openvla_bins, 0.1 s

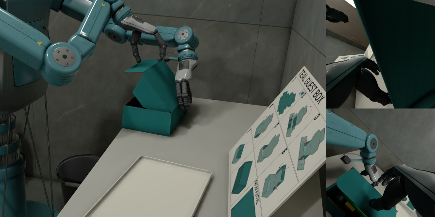R -43 -160 1176, 13 95 29, 97 -6 -24, 54, tips 15 12 124, 21 81 125, 4 81 125. L 78 -19 1220, 19 96 22, 24 -27 93, 73, tips 15 -3 125, 21 -91 125, 4 -90 125. Camera 456, 7 -94 -34

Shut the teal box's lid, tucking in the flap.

127 133 130 128 127 128 144 128 128 128 128 128 128 128 128 128 128 128 128 128 128 128 193 128 128 128 128 128 128 128 128 128
